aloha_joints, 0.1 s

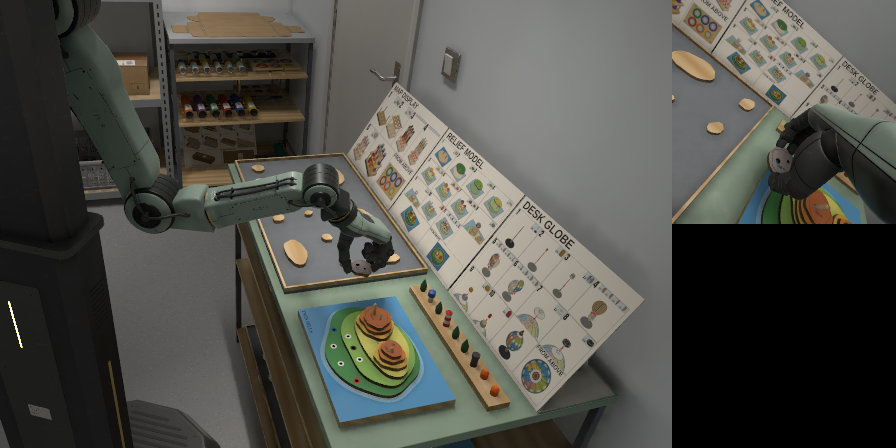R joints 82 14 96 16 -77 -25, 234 -555 121, 1 1 -100, 56 -83 0, 40, tips 20 26 149, 31 85 150, 8 85 149, -13 51 68. Torso joints 740. Base. Camera -837 -657 904, 83 13 -54, 21 -97 8
[1.427, 0.248, 1.671, 0.279, -1.337, -0.434, 0.35, 0.020, 0.026, 0.149, 0.031, 0.085, 0.150, 0.008, 0.085, 0.149, -0.013, 0.051, 0.068, 0.740, 0.000, 0.000, 0.000]

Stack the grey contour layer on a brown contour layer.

[1.505, 0.284, 1.653, 0.271, -1.352, -0.431, 0.22, 0.021, 0.044, 0.145, 0.030, 0.074, 0.147, 0.008, 0.076, 0.147, -0.013, 0.051, 0.068, 0.740, 0.000, 0.000, 0.000]
